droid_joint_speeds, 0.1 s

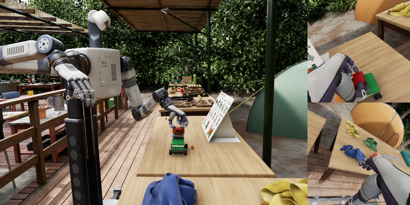R joints 82 115 -71 131 -92 61 -160, 359 -451 356, 0 0 -100, 100 0 0, 96, tips 15 -12 123, 21 106 124, 4 106 125, -13 107 122, -28 104 102. L joints 8 15 -26 121 1 -83 57, 496 96 132, 11 -34 -93, -95 -32 0, 16, tips 16 -25 108, 17 -66 109, 6 -45 63, -10 -43 56, -22 -42 51. Torso joints 728. Base. Camera 967 -1036 468, -47 87 -15, 88 47 -4

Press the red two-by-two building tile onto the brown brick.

[0.00, 0.00, 0.00, 0.00, 0.00, 0.00, 0.00, 0.00, 0.000, 0.000, 0.000, 0.000, 0.000, 0.000, 0.000, 0.000, 0.000, 0.000, 0.000, 0.000, 0.000, 0.000, 0.000, 0.00, 0.00, 0.00, -0.03, 0.00, 0.03, 0.00, 0.99, 0.000, 0.000, 0.000, 0.000, 0.000, 0.000, 0.000, 0.000, 0.000, 0.000, 0.000, 0.000, 0.000, 0.000, 0.000, 0.000, 0.000, 0.000, 0.00]
